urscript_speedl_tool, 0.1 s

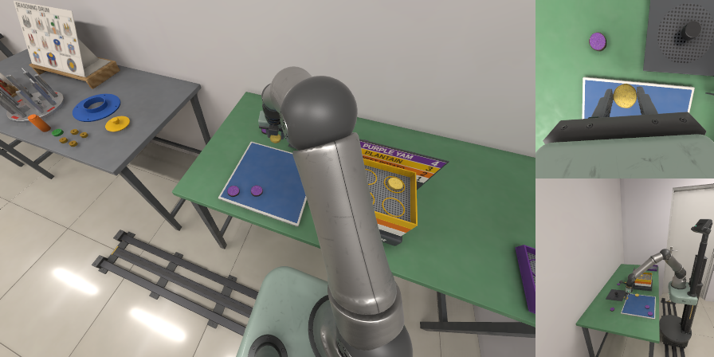R 32 579 603, 5 95 30, 98 0 -19, 43. Base. Camera 687, 0 83 56, 100 0 0

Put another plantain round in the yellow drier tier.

speedl(in_tool([-0.067, 0.209, -0.095, 0.05, 0.02, -0.10]), a=5)
rq_move(160)
set_base([0.000, 0.000, 0.00])
